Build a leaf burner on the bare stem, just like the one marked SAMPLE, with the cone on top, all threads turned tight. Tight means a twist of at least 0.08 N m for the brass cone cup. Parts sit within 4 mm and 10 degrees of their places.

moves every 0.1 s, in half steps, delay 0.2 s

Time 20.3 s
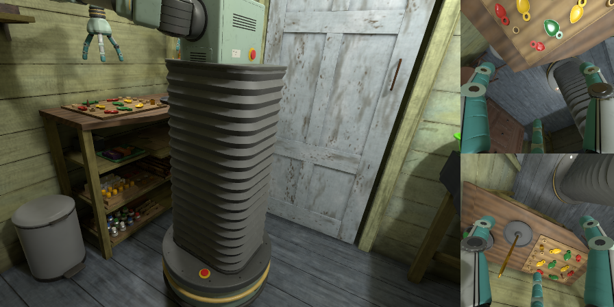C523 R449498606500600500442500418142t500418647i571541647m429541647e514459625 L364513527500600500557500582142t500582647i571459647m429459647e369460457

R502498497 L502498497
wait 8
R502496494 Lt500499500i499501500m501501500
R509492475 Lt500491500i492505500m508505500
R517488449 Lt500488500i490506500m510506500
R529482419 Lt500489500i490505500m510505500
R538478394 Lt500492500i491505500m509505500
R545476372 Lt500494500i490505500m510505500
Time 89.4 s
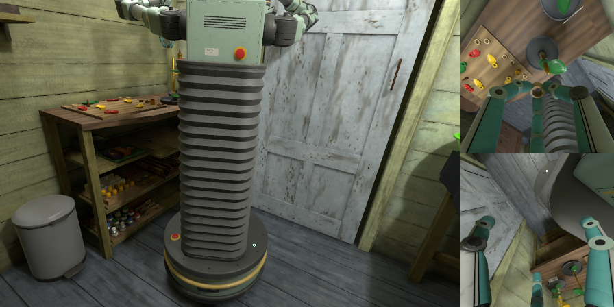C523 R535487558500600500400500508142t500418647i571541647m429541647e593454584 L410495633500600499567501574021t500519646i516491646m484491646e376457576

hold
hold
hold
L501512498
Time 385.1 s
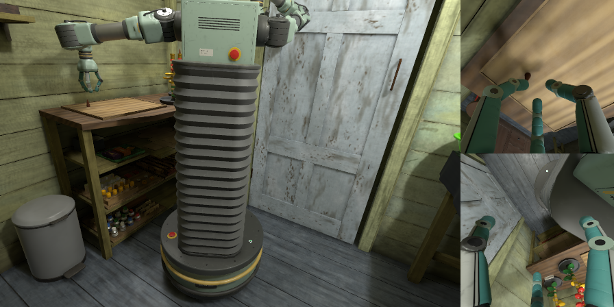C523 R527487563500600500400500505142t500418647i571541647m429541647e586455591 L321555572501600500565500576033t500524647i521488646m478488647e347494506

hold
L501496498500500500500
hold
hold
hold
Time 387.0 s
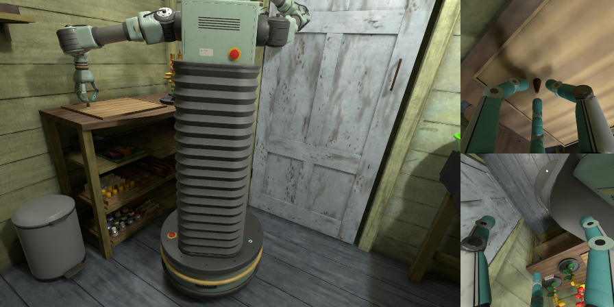C523 R527487563500600500400500505142t500418647i571541647m429541647e586455591 L316568568500600500565500576033t500524647i521488646m478488647e348499506

hold
hold
Lt500495500i497502500m504502500
Lt500494500i496502500
Lt500494500i496502500m504502500
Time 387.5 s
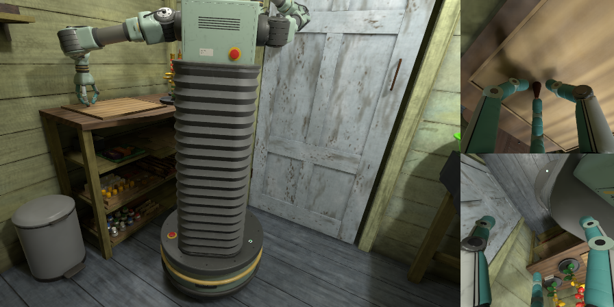C523 R527487563500600500400500505142t500418647i571541647m429541647e586455591 L316571568500600500565500576033t500524647i521488646m478488647e348499507

Lt500494500i496502500m504502500
Lt500494500i496502500m504502500
Lt500494500i496502500m504503500
Lt500494500i496503500m504503500
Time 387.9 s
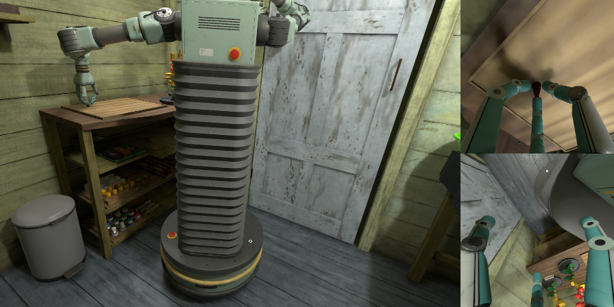C523 R527487563500600500400500505142t500418647i571541647m429541647e586455591 L316571568500600500565500576023t500518647i517490646m483490647e348499507

Lt500494500i496503500m504503500
Lt500494500i496503500m505502500
Lt500494500i496502500m505502500
Lt500497499i498501499m503501499
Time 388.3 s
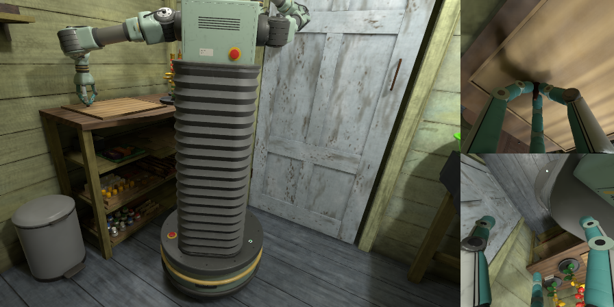C523 R527487563500600500400500505142t500418647i571541647m429541647e586455591 L316571568500600500565500576010t500510647i513493647m487493647e348499507

L502498497t500495496i493504496m507504496
Lt500493495i491505494m509506494
hold
Li492504496m508505495
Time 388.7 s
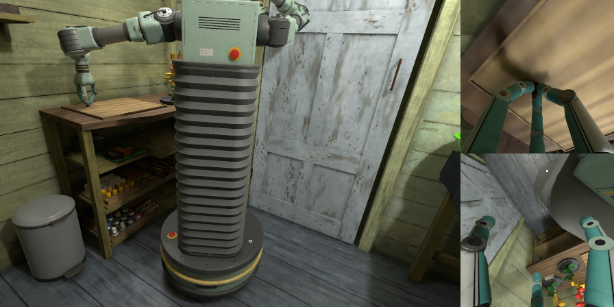C523 R527487563500600500400500505142t500418647i571541647m429541647e586455591 L316571568500600500565500576007t500508647i512493647m489493647e348499507

hold
hold
L501476498
L503456499
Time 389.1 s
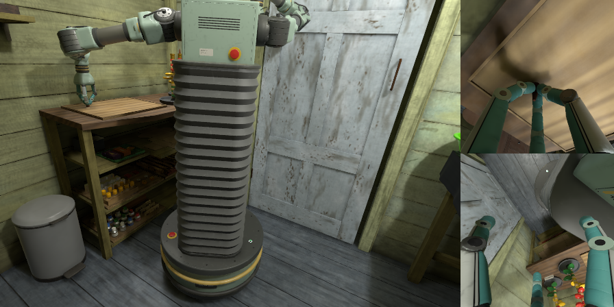C523 R527487563500600500400500505142t500418647i571541647m429541647e586455591 L316571568500600500565500576006t500507647i511494646m489494647e348499506

L511430505e496478495
L524416511e494478501
L546406528e493476510
L568402547
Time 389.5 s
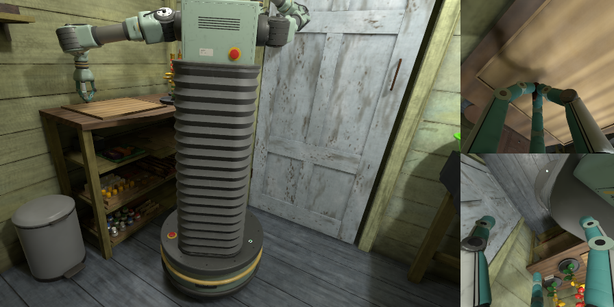C523 R527487563500600500400500505142t500418647i571541647m429541647e586455591 L316565568500600500565500576006t500507647i511494646m489494647e348497506

L586402559
L594402564
L596404565
L598404566
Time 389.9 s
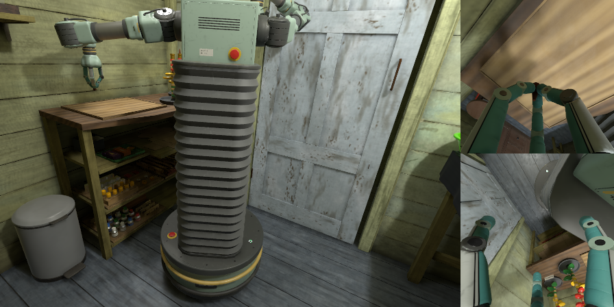C523 R527487563500600500400500505142t500418647i571541647m429541647e586455591 L325550574500600500565500576006t500507647i511494646m489494647e346492508

L599404565
L599404565
L596404565
L596404565
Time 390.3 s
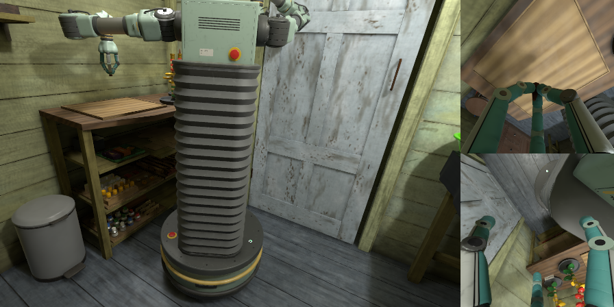C523 R527487563500600500400500505142t500418647i571541647m429541647e585455591 L342532587500600500565500576006t500507647i511494646m489494647e345483519

L596404565
L599404565e526422596
L598404566
L600406566
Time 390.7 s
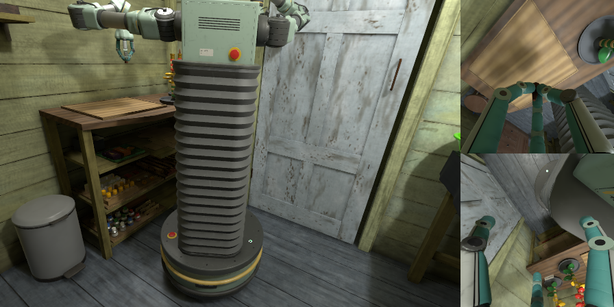C523 R527487563500600500400500505142t500418647i571541647m429541647e585455591 L362513601500600500565500576006t500507647i511494646m489494647e347473535

L603418569
L609430574
L613448579
L618462579
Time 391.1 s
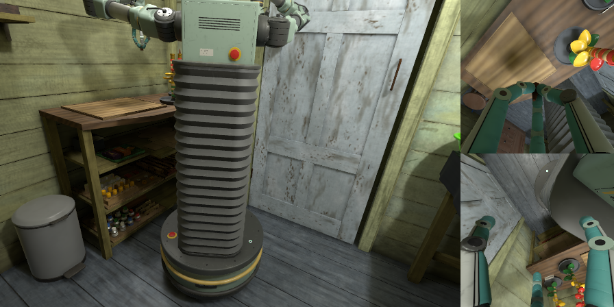C523 R527487563500600500400500505142t500418647i571541647m429541647e585455591 L378498612500600500565500576006t500507647i511494646m489494647e354458552

L613478576
L603488569t500494497m509504495
L586496559
L569498545
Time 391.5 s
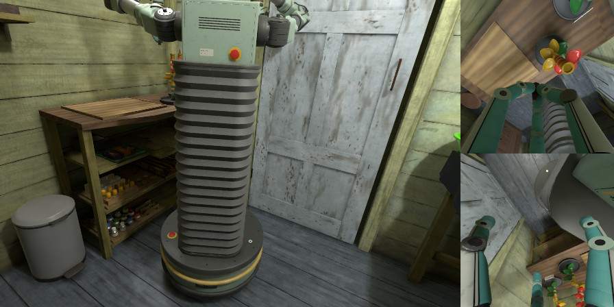C523 R527487563500600500400500505142t500418647i571541647m429541647e585454591 L402489629500600499565501576006t500507647i511494646m489494647e367449571

L541498525
L518498509
hold
hold
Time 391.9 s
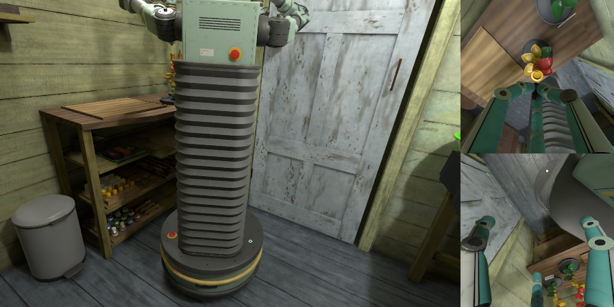C523 R528487563500600500400500505142t500418647i571541647m429541647e585454592 L415489638500600499565501576006t500507647i511494646m489494646e378447581

hold
hold
hold
L501512498499500504500
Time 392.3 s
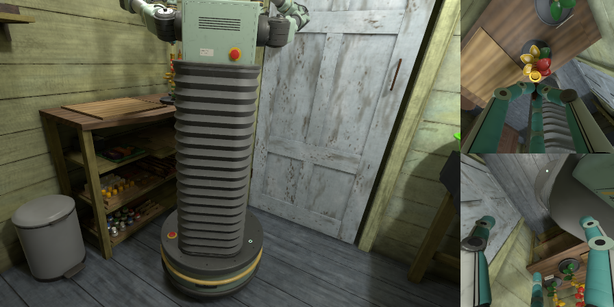C523 R527487563500600500400500505142t500418647i571541647m429541647e585454592 L416489639500600500565500576006t500507647i511494646m489494646e378447581

L499526497497500508500
L499536497
L501536498
L501532498
L501528498
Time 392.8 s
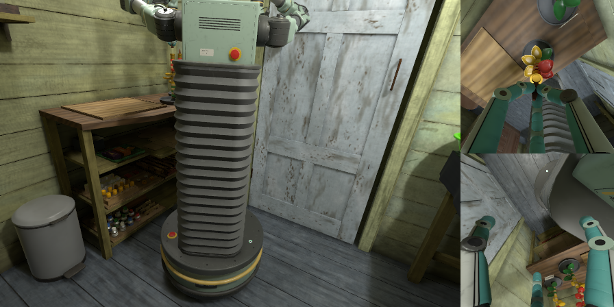C523 R527487563500600500400500505142t500418647i571541647m429541647e585454592 L415493639497600499565503576006t500507647i511494646m489494646e378449582

L502520497i491503495
L502514497
L502510497
L501508498
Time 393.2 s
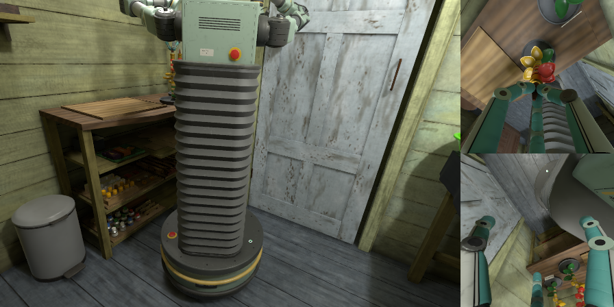C523 R527487563500600500400500505142t500418647i571541647m429541647e585454592 L415498639497600499565503576006t500507647i511494646m489494646e377453583

L501506498
L499508497t500495497i493504496
hold
hold
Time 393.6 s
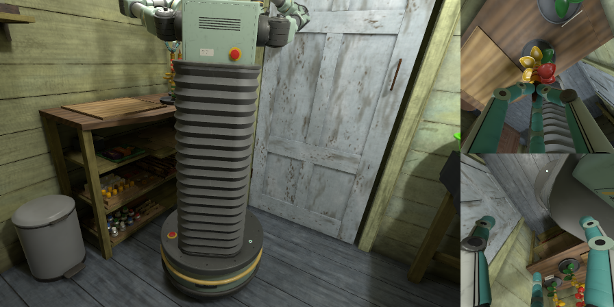C523 R527487563500600500400500505142t500418647i571541647m429541647e585454592 L415501639497600499565503576006t500507646i510493645m488493647e376454583

hold
L500500500t500496499i493505497
L500494500
L498494499
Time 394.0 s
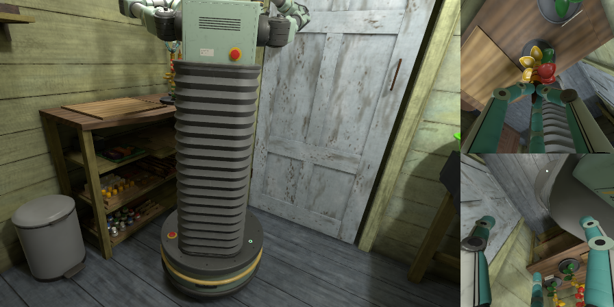C523 R528487563500600500400500505142t500418647i571541647m429541647e585454591 L415501638497600499565503576006t500506645i510493645m488493647e376454583

L497494498t500496498m511505494
hold
hold
hold
